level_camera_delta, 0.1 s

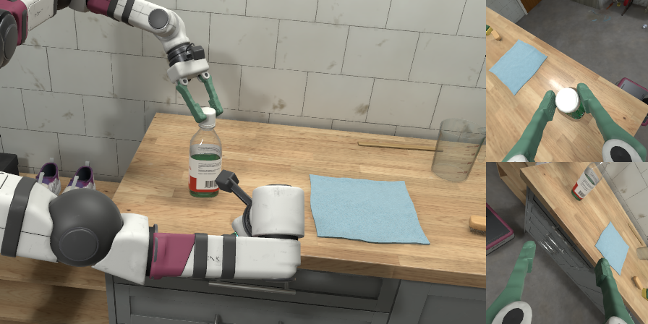R 56 545 681, -8 71 70, 85 -32 43, 100. L -42 518 1059, 47 75 -46, -69 -1 -72, 35. Camera 757, 4 52 85, 100 -7 0

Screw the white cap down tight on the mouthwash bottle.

R506538502519525511500 L526496448500508499465
